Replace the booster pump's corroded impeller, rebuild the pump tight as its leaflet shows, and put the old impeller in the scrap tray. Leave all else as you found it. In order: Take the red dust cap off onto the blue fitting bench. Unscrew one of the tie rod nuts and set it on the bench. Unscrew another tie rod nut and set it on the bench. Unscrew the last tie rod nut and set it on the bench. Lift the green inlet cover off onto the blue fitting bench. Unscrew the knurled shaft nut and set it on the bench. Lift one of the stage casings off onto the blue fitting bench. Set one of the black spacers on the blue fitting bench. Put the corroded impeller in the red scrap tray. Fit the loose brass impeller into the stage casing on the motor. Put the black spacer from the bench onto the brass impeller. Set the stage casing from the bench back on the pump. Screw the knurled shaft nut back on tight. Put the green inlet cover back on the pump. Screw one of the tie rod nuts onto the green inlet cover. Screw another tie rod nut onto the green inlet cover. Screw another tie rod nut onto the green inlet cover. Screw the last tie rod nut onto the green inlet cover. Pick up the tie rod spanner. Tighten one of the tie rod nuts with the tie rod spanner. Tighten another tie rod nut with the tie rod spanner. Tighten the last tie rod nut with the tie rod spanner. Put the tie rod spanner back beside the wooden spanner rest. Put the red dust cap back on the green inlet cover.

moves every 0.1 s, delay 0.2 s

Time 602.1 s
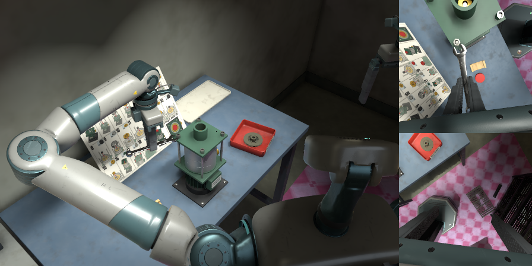C544 R635671464500600501599500515128e701630416 L461710450500600500545500411013e410649382

L504500500
L504500499
L504500499
L503500499500499500500
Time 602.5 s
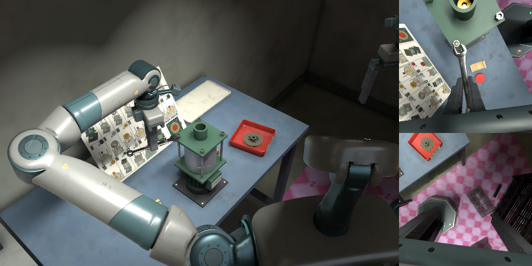C544 R635671464500600501599500515128e701630416 L462709450500600500545500411013e411649383

L503500499500498500500
hold
hold
hold
